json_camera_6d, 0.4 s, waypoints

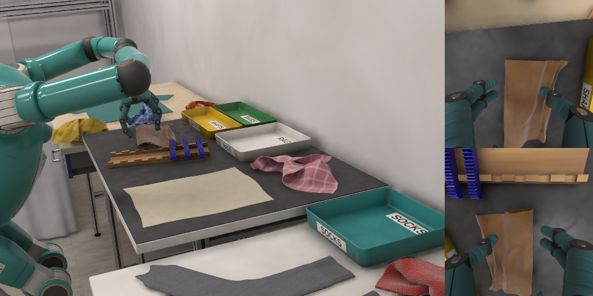R -247 -59 1730, 18 93 32, -97 23 -12, 70, tips 0 -44 146, 12 44 147, -12 43 147. L -275 -106 1886, 17 93 32, 97 -22 13, 70, tips 0 44 146, 12 -43 147, -12 -43 147. Base. Camera 498, -8 -95 -30
{"right": {"position": [-0.247, -0.059, 1.730], "rotation": [0.186, 0.284, -0.941, -0.966, 0.229, -0.122], "gripper": 0.070, "thumb": [0.000, -0.044, 0.146], "index": [0.012, 0.044, 0.147], "middle": [-0.012, 0.043, 0.147]}, "left": {"position": [-0.275, -0.106, 1.886], "rotation": [-0.188, -0.289, 0.939, 0.967, -0.221, 0.125], "gripper": 0.070, "thumb": [0.000, 0.044, 0.146], "index": [0.012, -0.043, 0.147], "middle": [-0.012, -0.043, 0.147]}, "base": [0.000, 0.000, 0.000]}

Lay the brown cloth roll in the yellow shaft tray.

{"right": {"position": [-0.243, -0.050, 1.712], "rotation": [0.186, 0.281, -0.942, -0.976, 0.161, -0.145], "gripper": 0.070, "thumb": [0.000, -0.044, 0.146], "index": [0.012, 0.043, 0.147], "middle": [-0.012, 0.043, 0.147]}, "left": {"position": [-0.277, -0.106, 1.899], "rotation": [-0.187, -0.288, 0.939, 0.978, -0.144, 0.150], "gripper": 0.070, "thumb": [0.000, 0.045, 0.145], "index": [0.012, -0.043, 0.147], "middle": [-0.012, -0.043, 0.147]}, "base": [0.000, 0.000, 0.000]}
